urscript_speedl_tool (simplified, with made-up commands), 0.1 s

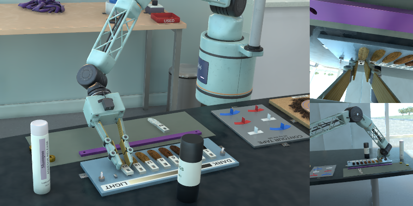R -62 797 1410, 38 52 -77, 90 0 44, 23. Camera 839, 2 39 92, 100 -5 0

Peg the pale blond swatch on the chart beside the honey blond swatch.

speedl(in_tool([0.009, 0.002, 0.006, 0.00, 0.00, 0.00]), a=5)
rq_move(214)
